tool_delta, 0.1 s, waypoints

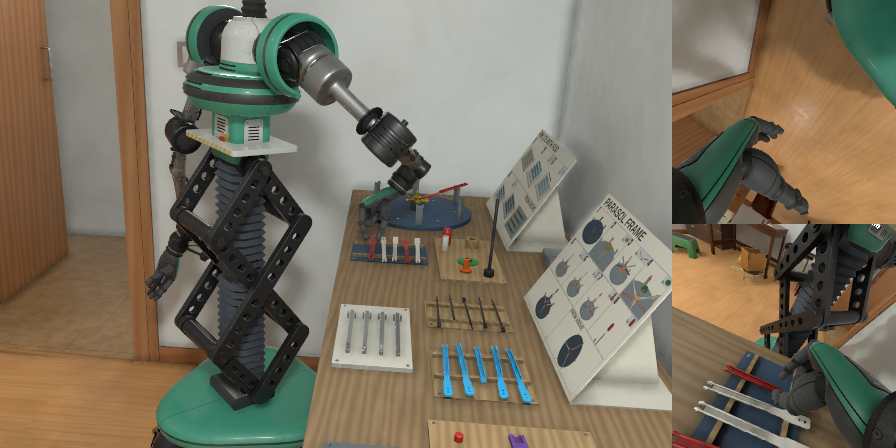R 121 623 1703, -2 96 -27, -99 1 12, 7, tips 15 31 125, 15 63 125, 6 43 74, -10 40 66, -22 39 59. L -556 938 1981, -60 51 -62, 1 -76 -65, 96, tips 15 12 123, 21 -106 124, 4 -106 125, -13 -107 122, -28 -104 102. Base. Camera 1426, 1 33 94, 100 -4 0

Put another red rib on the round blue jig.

R494498521500500500501t500500500i500500500m500500500r500500500l500500499 L501500500t500500500 B500500500
